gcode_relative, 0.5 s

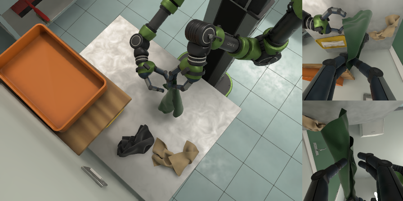R 387 -16 999, 3 99 -14, -100 3 0, 24, tips 0 -21 145, 12 20 147, -12 20 147. L 420 45 1200, 46 -24 -86, 32 94 -9, 0, tips 0 3 145, 12 -4 146, -12 -5 148. Base. Camera 729 210 2141, -21 -19 -96, -66 75 0

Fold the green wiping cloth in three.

T1 G91 G1 X-0.5 Y0.5 Z-0.6 A0.0 B0.0 C0.0 S18.4
T1 M100 (thumb) 0.0 3.9 -0.7
T1 M100 (index) 0.0 -4.9 0.0
T1 M100 (middle) 0.0 -5.8 0.4
T2 G91 G1 X0.0 Y0.0 Z0.0 A0.0 B0.0 C0.0 S0.1
